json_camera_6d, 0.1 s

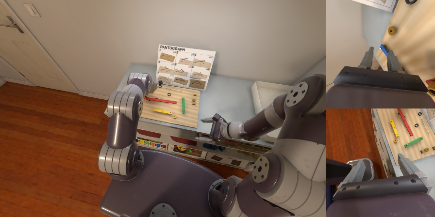R 197 109 681, -59 11 80, 36 -85 39, 94. L -138 -202 1030, -28 -31 91, -3 95 32, 40. Base. Head 19 57. Camera 842, 0 -54 -84
{"right": {"position": [0.197, 0.109, 0.681], "rotation": [-0.722, -0.517, -0.461, 0.362, -0.849, 0.385], "gripper": 0.094}, "left": {"position": [-0.138, -0.202, 1.030], "rotation": [0.958, -0.059, 0.281, -0.034, 0.948, 0.315], "gripper": 0.040}, "base": [0.000, 0.000, 0.000], "head": [0.332, 0.996]}

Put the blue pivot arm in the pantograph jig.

{"right": {"position": [0.197, 0.109, 0.681], "rotation": [-0.722, -0.517, -0.461, 0.362, -0.849, 0.384], "gripper": 0.094}, "left": {"position": [-0.144, -0.196, 1.027], "rotation": [0.894, 0.250, 0.371, -0.349, 0.909, 0.229], "gripper": 0.043}, "base": [0.000, 0.000, 0.000], "head": [0.333, 0.996]}
